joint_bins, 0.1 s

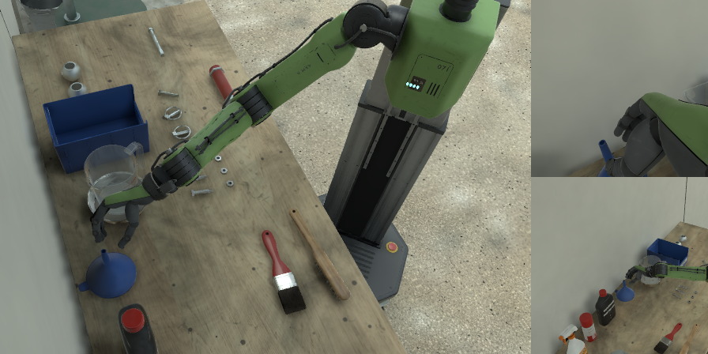R joints 25 37 76 -51 98, 655 -525 127, 75 6 -66, 13 -99 7, 34, tips 15 22 124, 21 71 125, 4 72 125, -13 72 122. Torso joints 787. Camera 1081 -104 1173, -56 -13 -81, -36 93 10

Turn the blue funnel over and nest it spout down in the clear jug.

134 125 116 135 125 91 128 128 128 128 128 128 128 128 128 128 128 128 128
